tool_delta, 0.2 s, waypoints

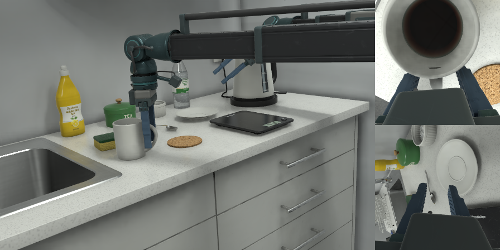R 96 219 1435, -80 60 -5, 60 80 3, 32. L -121 313 1052, 0 100 0, 12 0 99, 50. Camera 1267, -2 26 97, 100 8 0

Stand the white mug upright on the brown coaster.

R500500500 L492499500501499501460
